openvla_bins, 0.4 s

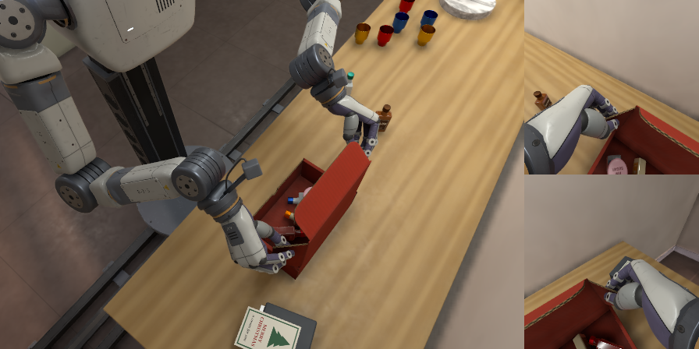R 44 144 652, 70 28 66, 4 90 -43, 0, tips 15 41 125, 22 53 126, 5 54 125, -12 54 122, -28 50 109. L 218 -41 760, 6 97 25, -98 10 -17, 0, tips 15 -38 123, 22 -51 126, 4 -52 125, -13 -53 121, -28 -49 109. Base. Camera 823, 0 -51 -86

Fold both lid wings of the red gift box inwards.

130 117 135 128 156 169 0 128 128 128 128 127 128 128 129 129 128 128 128 128 128 128 116 133 127 126 103 86 0 128 128 128 128 128 128 128 128 128 128 128 128 128 128 128 128 128 128
